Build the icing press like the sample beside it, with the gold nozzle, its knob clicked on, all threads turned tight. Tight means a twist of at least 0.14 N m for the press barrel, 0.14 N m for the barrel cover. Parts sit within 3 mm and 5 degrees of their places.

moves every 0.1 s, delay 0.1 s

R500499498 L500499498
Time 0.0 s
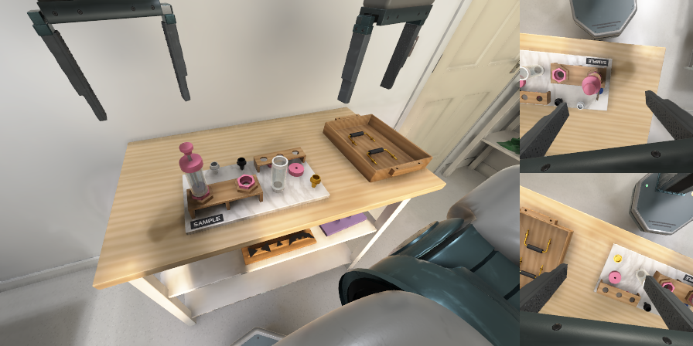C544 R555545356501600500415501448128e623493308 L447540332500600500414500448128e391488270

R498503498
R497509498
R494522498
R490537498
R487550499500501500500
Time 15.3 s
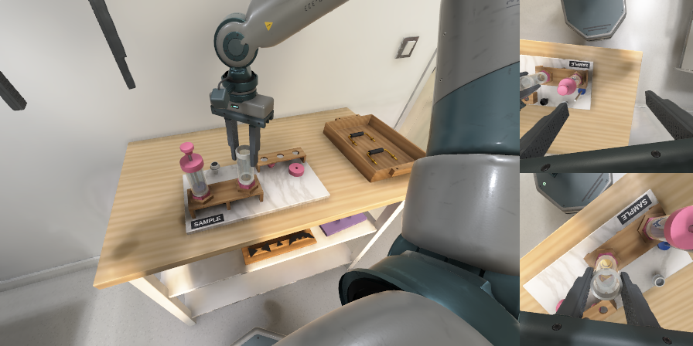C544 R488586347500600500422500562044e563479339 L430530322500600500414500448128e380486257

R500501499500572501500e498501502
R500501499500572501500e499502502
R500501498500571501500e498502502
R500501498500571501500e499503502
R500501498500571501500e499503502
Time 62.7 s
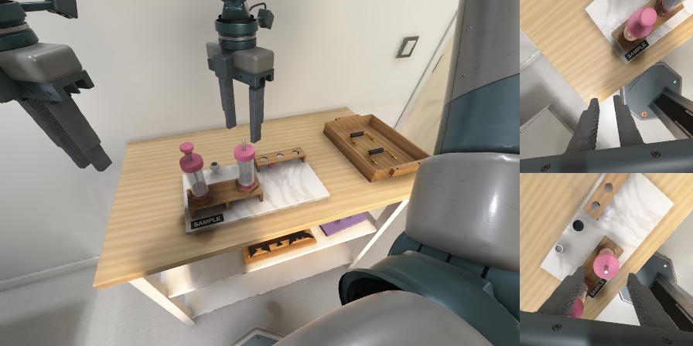C544 R487563347500600500573500432070e572481339 L428556311500600500598500479024e384471239

R500496498
hold
hold
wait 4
R501500499 B499503500
B495512500
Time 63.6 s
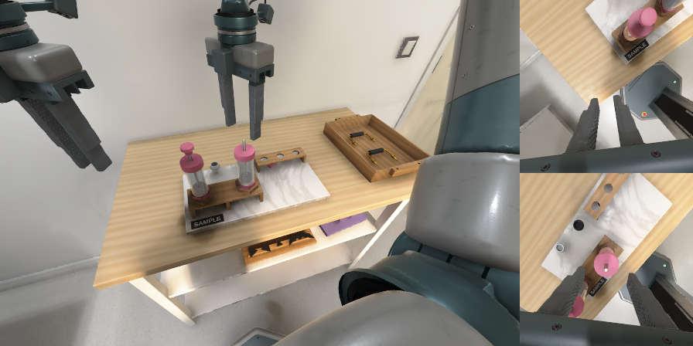C544 R487562347500600500574500432070e571481339 L428556311500600500598500479024e384471239

R500499498 B489525500
B483538500
B479548501
B477554501
B475557501
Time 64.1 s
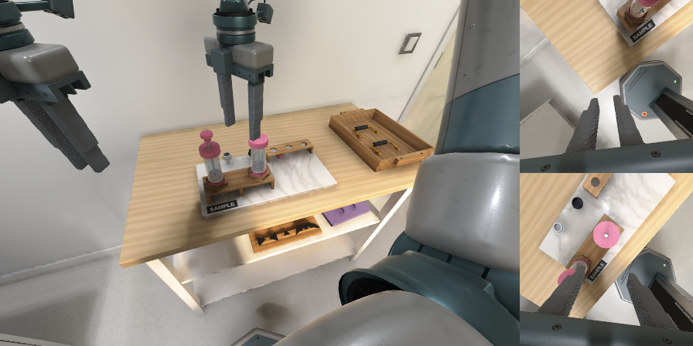C544 R487562346500600500574500432070e571481339 L427556310500600500598500479024e383471239

B475557500
B477553500
B481546500
B484537501
B489525501
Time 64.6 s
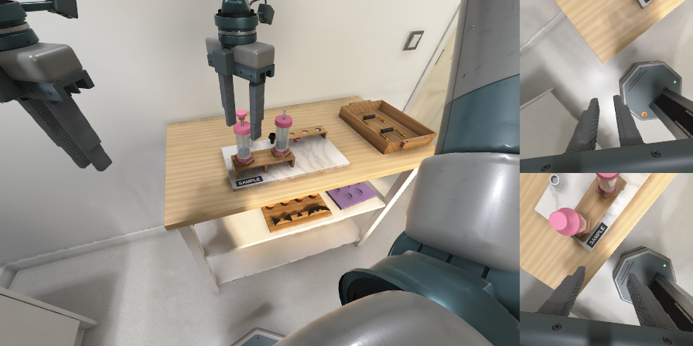C544 R488562347500600500574500432070e572481340 L428556311501600501598499479024e385471240

B495512500
hold
hold
hold
hold
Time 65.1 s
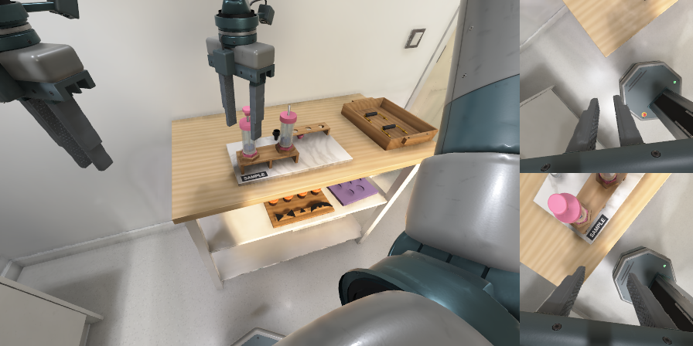C544 R488563347500600500573500432070e571481338 L428556311500600500598500479024e383471239

hold
hold
hold
hold
hold
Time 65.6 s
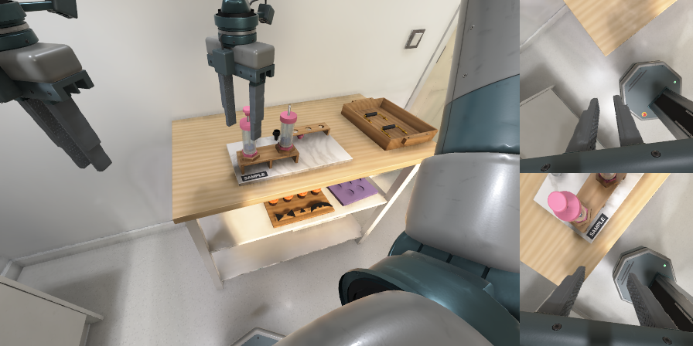C544 R488562347500600500574500432070e572481339 L428556311500600500598500479024e384471239

R500495498e498497501 L500495498e500497502
R500487498e498489501 L500488498e499490502
R500478498e498480501 L500478498e499481501
R500470498e498474500 L500471498e500476501
R500468498e498473500 L500467498e500474501
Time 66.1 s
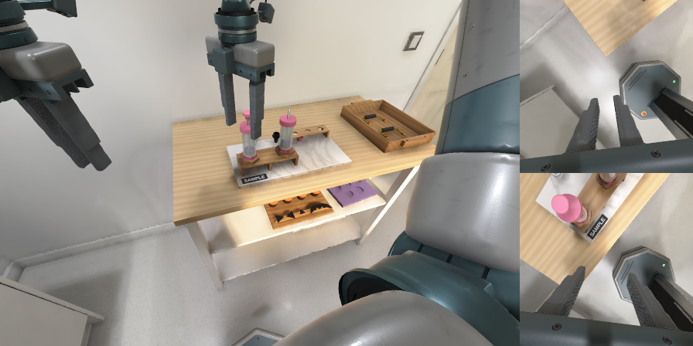C544 R488562347500600500574500432070e572481339 L428555311500600500598500479024e384471239

R500469499e498473500 L500469499e500474501
R500471499e498474501 L500471499e500475502
R500476499e498476502 L500477499e499476503
R500484499e498482504 L500484499e499481504
L500493498
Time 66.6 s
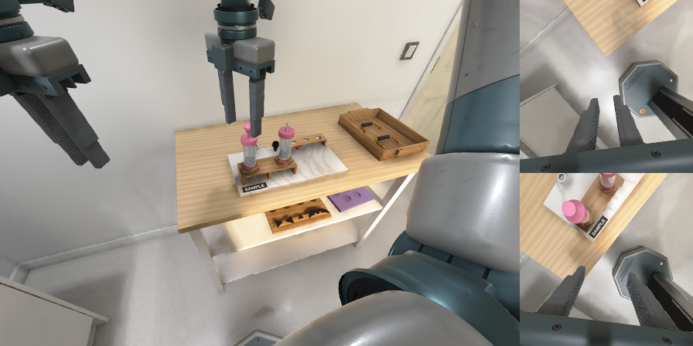C544 R488561347500600500574500432070e572481339 L428555311500600500598500479024e384471239

hold
hold
hold
hold
R504502501501500501500
R510506507502501502500
